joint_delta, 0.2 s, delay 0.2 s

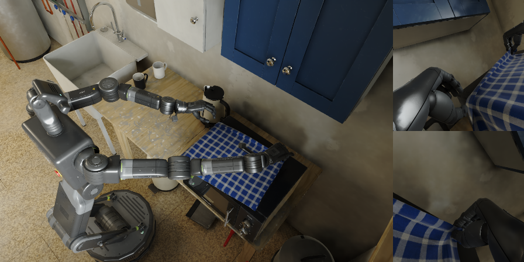R joints 77 40 30 28 21 -53 -51, 631 -708 1167, 47 -19 -86, 85 -15 50, 0, tips 14 40 124, 21 50 126, 4 49 126, -13 47 122, -27 86 110. L joints 90 -17 -93 51 25 -25 84, 580 -334 1167, 36 -57 -74, -67 40 -63, 26, tips 15 -26 124, 21 -67 125, 4 -68 126, -12 -68 122, -28 -70 109. Torso joints 378. Camera -132 -910 2261, 44 42 -80, 68 -73 0

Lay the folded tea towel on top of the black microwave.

Rt506537480i498478489m501488493r500500500 L503505501508503497499501t500500500i501500500m500500500r500500500l500500499
